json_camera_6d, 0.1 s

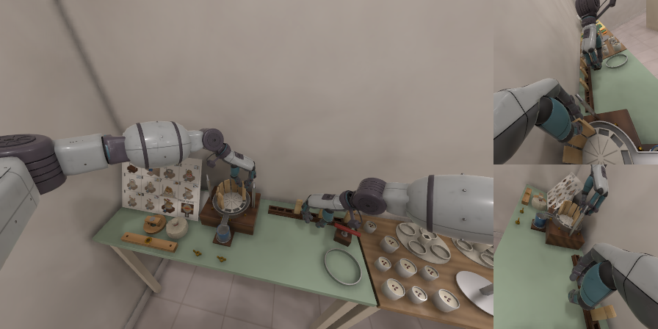R 268 225 705, 0 79 62, -71 -43 55, 19, tips 21 38 153, 34 78 154, 9 78 154. L -13 83 774, 2 78 62, -99 11 -10, 2, tips 22 -44 153, 33 -66 155, 10 -68 154. Base. Head 6 38. Camera 746, 0 -79 -62
{"right": {"position": [0.268, 0.225, 0.705], "rotation": [-0.702, 0.441, -0.559, -0.712, -0.432, 0.553], "gripper": 0.019, "thumb": [0.021, 0.038, 0.153], "index": [0.034, 0.078, 0.154], "middle": [0.009, 0.078, 0.154]}, "left": {"position": [-0.013, 0.083, 0.774], "rotation": [0.146, 0.614, -0.775, -0.989, 0.107, -0.102], "gripper": 0.002, "thumb": [0.022, -0.044, 0.153], "index": [0.033, -0.066, 0.155], "middle": [0.010, -0.068, 0.154]}, "base": [0.000, 0.000, 0.000], "head": [0.106, 0.667]}

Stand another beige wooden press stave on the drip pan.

{"right": {"position": [0.268, 0.225, 0.705], "rotation": [-0.702, 0.441, -0.559, -0.712, -0.432, 0.553], "gripper": 0.019, "thumb": [0.021, 0.038, 0.153], "index": [0.034, 0.078, 0.155], "middle": [0.009, 0.078, 0.154]}, "left": {"position": [-0.013, 0.087, 0.778], "rotation": [0.146, 0.615, -0.775, -0.989, 0.108, -0.101], "gripper": 0.000, "thumb": [0.024, -0.064, 0.146], "index": [0.031, -0.055, 0.150], "middle": [0.008, -0.059, 0.150]}, "base": [0.000, 0.000, 0.000], "head": [0.106, 0.668]}
